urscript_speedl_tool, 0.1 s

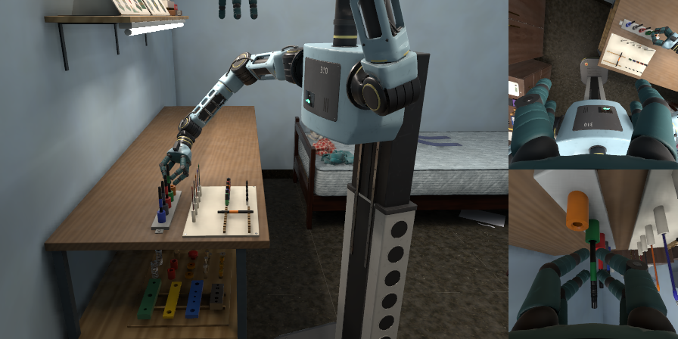R -289 532 1341, -23 61 -76, 96 0 -29, 7, tips 19 -12 131, 19 11 131, -19 13 131, -19 -13 131. L -39 -6 1007, 0 100 0, -32 0 95, 112, tips 19 66 131, 19 -66 131, -19 -66 131, -19 66 131. Base. Camera 614, 0 35 94, 100 0 0

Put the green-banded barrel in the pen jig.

speedl(in_tool([-0.014, 0.003, 0.020, 0.01, 1.12, -0.02]), a=5) # right
rq_move(223) # right
set_thumb([0.000, 0.000, 0.000]) # right
set_index([0.000, 0.000, 0.000]) # right
set_middle([0.000, 0.000, 0.000]) # right
set_ring([0.000, 0.000, 0.000]) # right
speedl(in_tool([0.000, 0.000, 0.000, 0.00, 0.00, 0.00]), a=5) # left
rq_move(0) # left
set_thumb([0.000, 0.000, 0.000]) # left
set_index([0.000, 0.000, 0.000]) # left
set_middle([0.000, 0.000, 0.000]) # left
set_ring([0.000, 0.000, 0.000]) # left
set_base([0.000, 0.000, 0.00])
